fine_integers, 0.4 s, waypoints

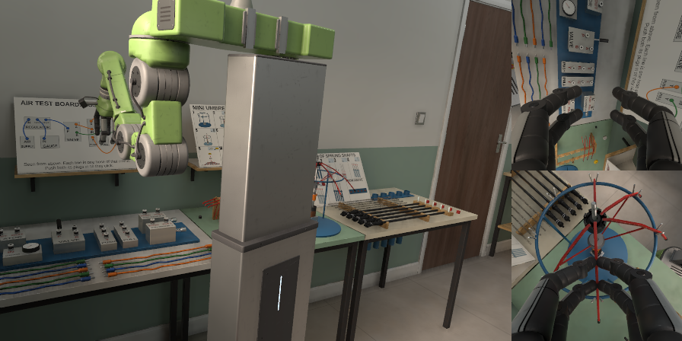R 350 -701 298, -41 -24 -88, -50 87 0, 0, tips 18 -7 146, 18 7 146, -18 8 146, -18 -7 146. L 555 113 420, 37 -7 -93, 91 -16 37, 40, tips 18 28 147, 18 -28 146, -18 -28 147, -18 28 146. Base. Camera -749 704 639, 68 -70 -22, -70 -71 7
35019,-70101,29806,6803,-25700,1779,0,1845,-714,14624,1842,718,14632,-1842,757,14575,-1842,-694,14602,55458,11331,42013,21678,18144,3526,3995,1825,2810,14657,1842,-2784,14633,-1842,-2775,14663,-1842,2776,14627,0,0,0

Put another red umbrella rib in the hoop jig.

34953,-70094,29348,6800,-25704,1770,0,1845,666,13937,1842,-1271,13636,-1842,-998,13658,-1842,1175,13621,55460,11323,42010,21674,18145,3511,3999,1823,2785,14652,1842,-2794,14627,-1842,-2785,14657,-1842,2787,14621,-16,-18,0
